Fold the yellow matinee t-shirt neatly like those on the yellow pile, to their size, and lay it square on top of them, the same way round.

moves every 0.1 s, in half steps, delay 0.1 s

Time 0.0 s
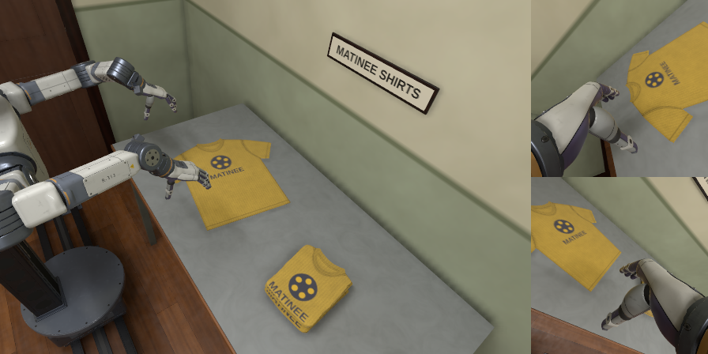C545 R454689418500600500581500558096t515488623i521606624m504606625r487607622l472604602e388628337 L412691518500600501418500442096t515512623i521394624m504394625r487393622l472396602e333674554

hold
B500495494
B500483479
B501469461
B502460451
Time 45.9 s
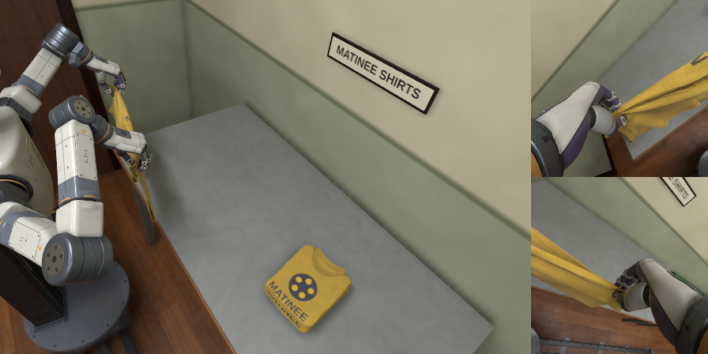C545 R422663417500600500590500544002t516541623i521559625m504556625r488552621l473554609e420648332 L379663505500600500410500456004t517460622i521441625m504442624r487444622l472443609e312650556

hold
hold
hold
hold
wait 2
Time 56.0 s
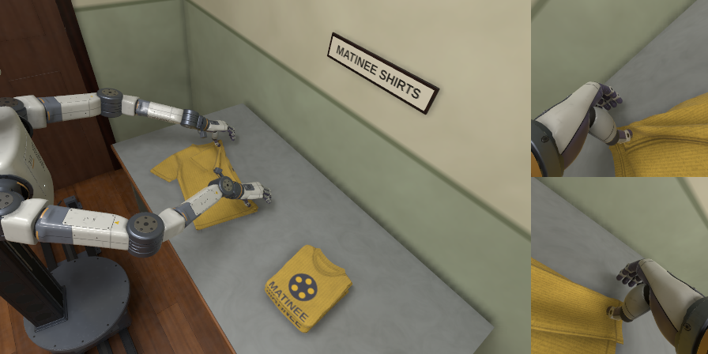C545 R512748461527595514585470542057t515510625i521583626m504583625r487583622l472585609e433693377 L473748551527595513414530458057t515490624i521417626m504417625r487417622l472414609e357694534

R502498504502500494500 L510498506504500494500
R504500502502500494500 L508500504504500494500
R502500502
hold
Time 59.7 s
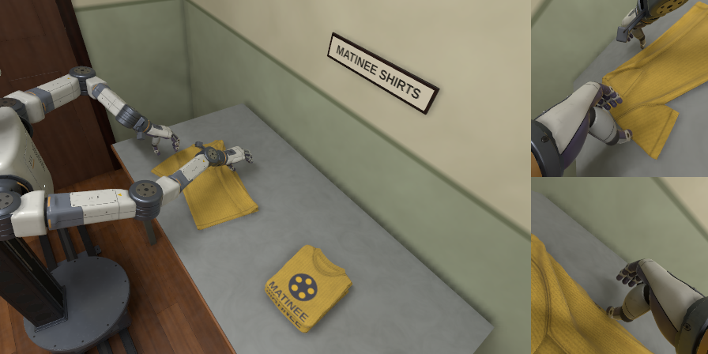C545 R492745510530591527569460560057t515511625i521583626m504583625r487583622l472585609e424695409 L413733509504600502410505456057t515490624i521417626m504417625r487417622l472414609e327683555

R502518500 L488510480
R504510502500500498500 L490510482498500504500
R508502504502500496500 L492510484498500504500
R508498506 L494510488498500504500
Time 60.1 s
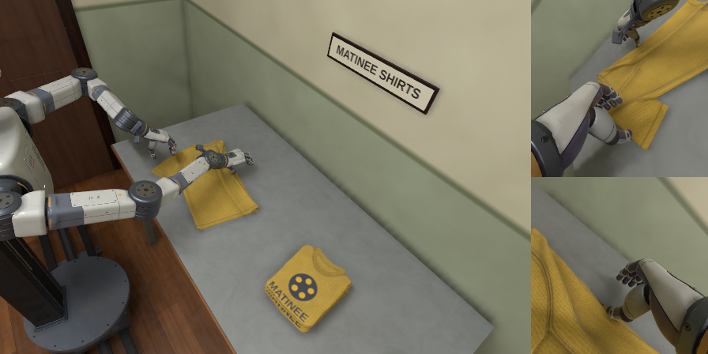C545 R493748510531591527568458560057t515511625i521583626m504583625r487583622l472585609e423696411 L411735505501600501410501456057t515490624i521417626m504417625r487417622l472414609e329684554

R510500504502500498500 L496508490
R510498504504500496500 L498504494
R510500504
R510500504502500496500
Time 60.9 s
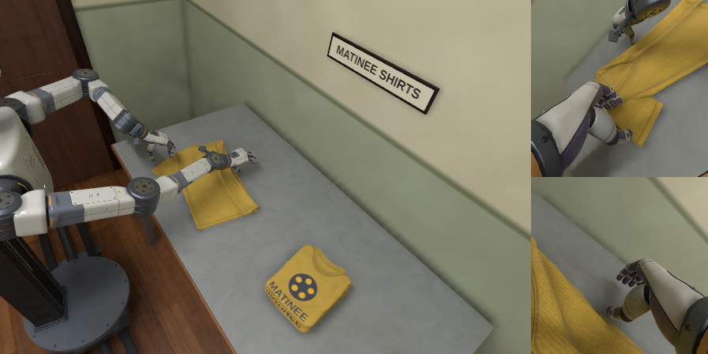C545 R497747512535588531566453559057t515511625i521583626m504583625r487583622l472585609e420697416 L411736504500600500410500456057t515490624i521417626m504417625r487417622l472414609e330685554

R510498504502500496500
hold
hold
hold
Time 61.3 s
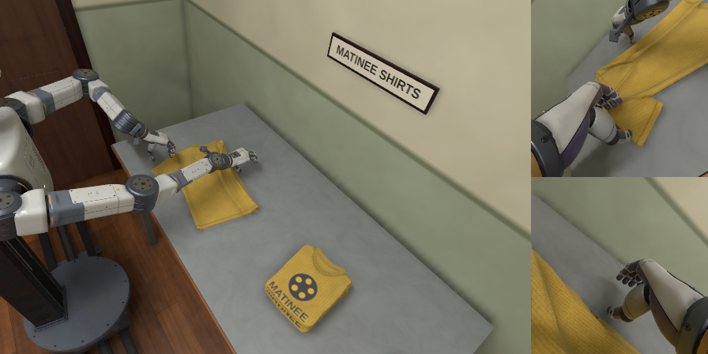C545 R498747513536588532565452558057t515511625i521583626m504583625r487583622l472585609e419697417 L411736504500600500410500456057t515490624i521417626m504417625r487417622l472414609e330685553

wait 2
R500492500500502502500
R500484500498502504500t500502500r500499500
R500478500496502504500t500501500i500499500m500499500
R498480500496502504500i499500500l500499500
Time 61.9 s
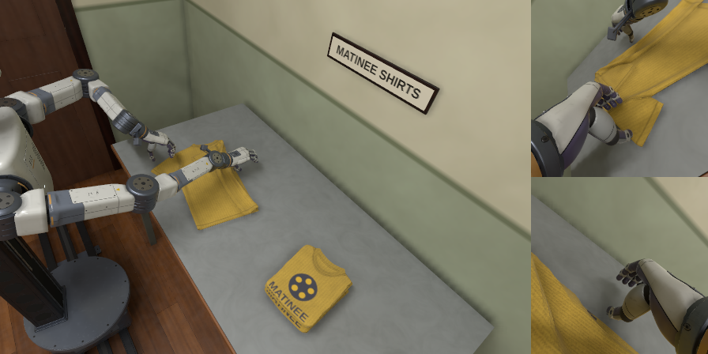C545 R498745512535588531567453558057t515511625i521583626m504583625r487583622l472585609e420695417 L411736504500600500410500456057t515490624i521417626m504417625r487417622l472414609e330685554

R496480498496502504500t500505500i500498500m500498500
R494480496494504506500t501500500i500500499m501500500r500499500l500499500e510478492
R492486496494504508500t500505500i500497500m500498500e508478496
R490492494492504510500t500500499i500499500m500499500r500499500l500499500
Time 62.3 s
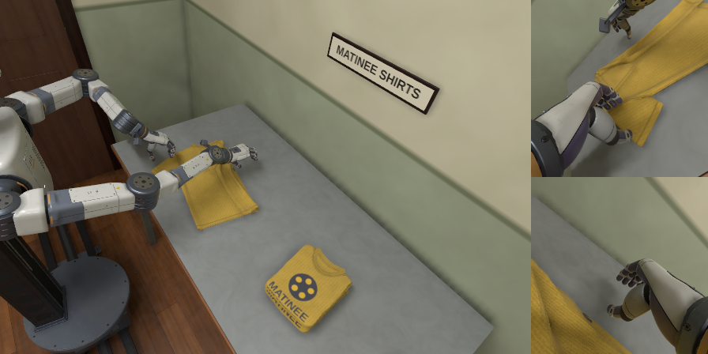C545 R497741512533591527570458558053t515513625i521582625m504582625r487582622l472584609e422691416 L411736504500600500410500456057t515490624i521417626m504417625r487417622l472414609e330685554

R480500486490506514500t500499500r500499500
R472502482488508516500t500501500i500499500r500498500l500499500
R466504475488508518500t500499500m500499500l500499500
R462504473488506518500t500501500l500499500
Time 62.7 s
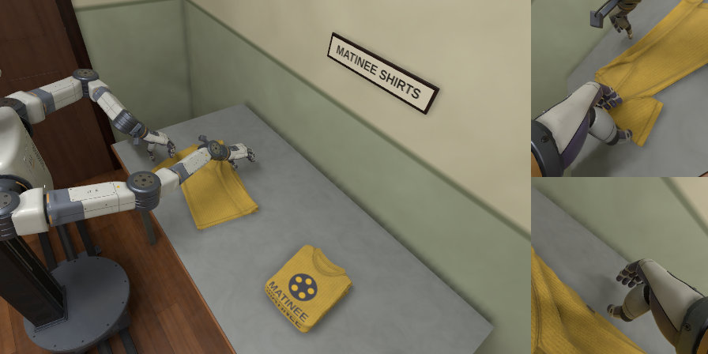C545 R493741509525595519576469557051t515514624i521580626m504581625r487581622l472583609e424689412 L411736504500600500410500456057t515490624i521417626m504417625r487417622l472414609e330685553

R462508473488508518500t500505500i500497500m500498500l500499500
R464510475486508518500t500501500i500499500m500499500r500499500l500499500
R474512484488506518500t500505500i500497500m500498500
R484512490488506516500t500498500i500500499m500499500
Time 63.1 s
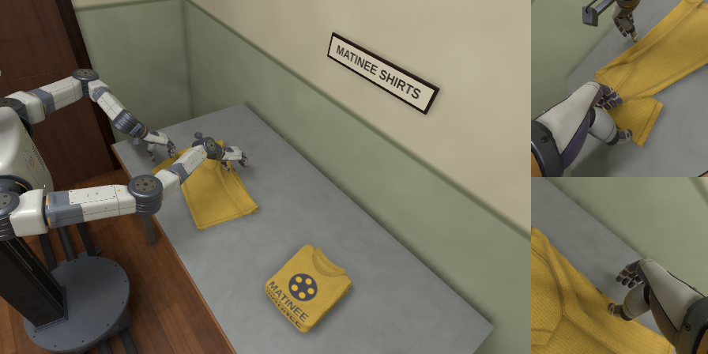C545 R485743503513599509582484555047t515517624i521578626m504579625r487580622l472581609e426688409 L411736504500600500410500456057t515490624i521417626m504417625r487417622l472414609e330685554

R492514496492504512500i500500499
R498516500494502508500i500501500
R502520500496502506500t500499500
R502522500496502504500
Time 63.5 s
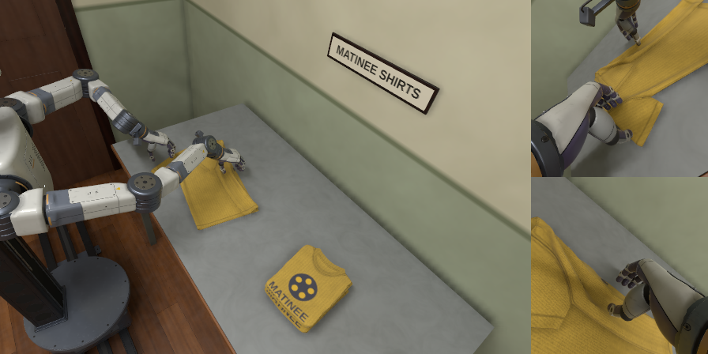C545 R483746502505600503584494553048t515515624i521578625m504578625r487579622l472581609e424689413 L411736504500600500410500456057t515490624i521417626m504417625r487417622l472414609e330685553

R500522502498502504500
R500520502498502504500
R500516500
R502514500498500502500
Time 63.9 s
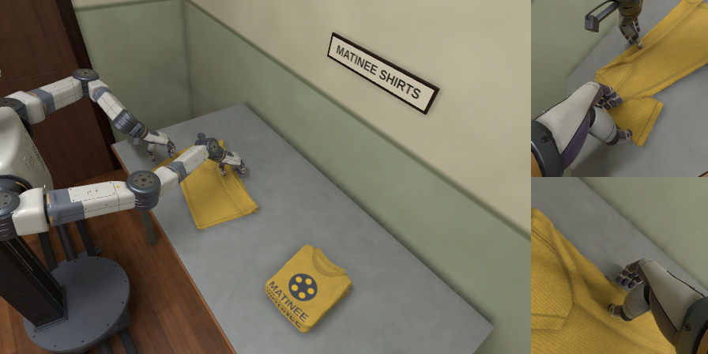C545 R483751502502600501585497552048t515515624i521578625m504578625r487579622l472581609e422691416 L411736504500600500410500456057t515490624i521417626m504417625r487417622l472414609e330685553

R502510500
hold
hold
Rr500496500l500496500
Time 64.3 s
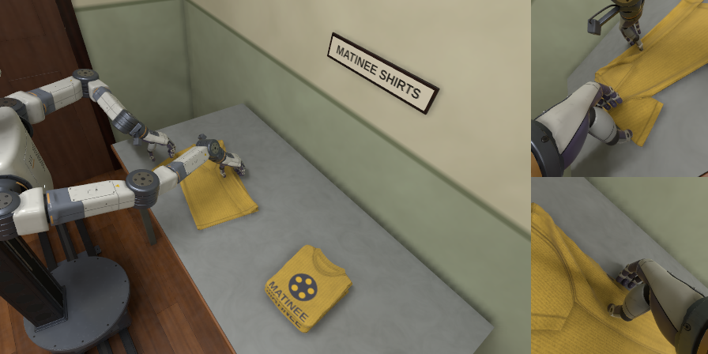C545 R483752502501600501585498552048t515515624i521578625m504578625r487579622l472581609e421691417 L411736504500600500410500456057t515490624i521417626m504417625r487417622l472414609e330685553

Rt500505500i500498500m500498500r500494500l500493500
Rt500503500i500497500m500497500r500498500l500498500
Rt500505500m500498500r500496500l500497500
Rt500503500i500496500m500496500r500499500l500499500
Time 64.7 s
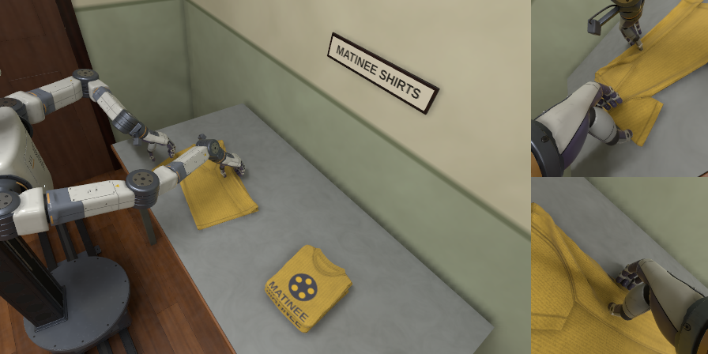C545 R483752502502600501585498552043t515518624i521576625m504576625r487575622l472577610e421691417 L411736504500600500410500456057t515490624i521417626m504417625r487417622l472414609e330685553

Rt500504500i500498500m500499500r500496500l500496500
Rt500501500i500498500m500498500r500500499l501500500
Rt500505499i500498499r500496500l500496500
Rt500501500i500499500l500498500
Rt500504500i500498500m500499500r500496500l500496500
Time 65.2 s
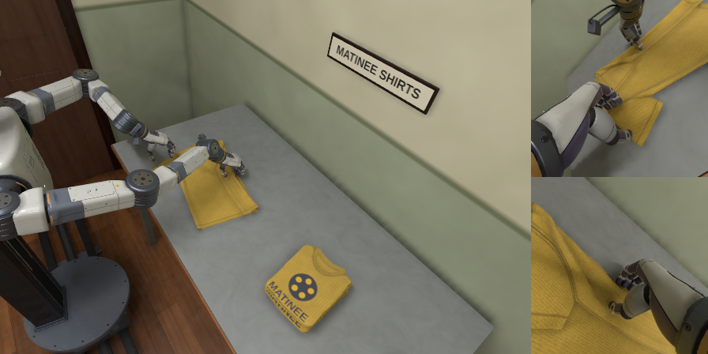C545 R483752502502600501585498552036t515522624i521572625m504574625r487571621l472573610e421691417 L411736504500600500410500456057t515490624i521417626m504417625r487417622l472414609e330685554

Rt500501501i500498501m500497500r500501500l500501500
Rt500504500i500499500m500498500r500498500l500498500
Ri500496500m500496500r500499500
Rt500505499i500498500m500499500r500496500l500496500
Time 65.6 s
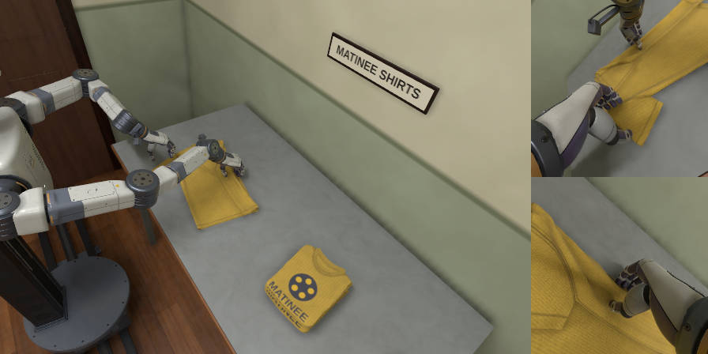C545 R483752502502600501585498552032t515524625i521571625m504571625r488569621l472571610e421691417 L411736504500600500410500456057t515490624i521417626m504417625r487417622l472414609e330685554

Rt501510498i500495499m500498499r500497500l500497500
Rt501515496i500493498m500497499r500497500l500497500
Rm500496499r500498500
Rt501508498r500498500l500498500
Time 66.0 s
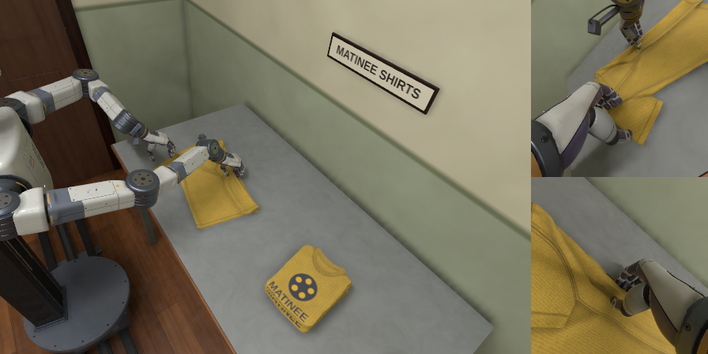C545 R483752502502600501585498552016t516536622i521564624m504568624r488565621l472567610e421691417 L411736504500600500410500456057t515490624i521417626m504417625r487417622l472414609e330685554

Rt500504499i500497500m500498500r500498500l500498500
Rm500498500r500498500
Rt500503500i500497500m500498500r500498500l501498500
Ri500497500m500498500r500498500l501497500
Rt500503500m500498500r500498500
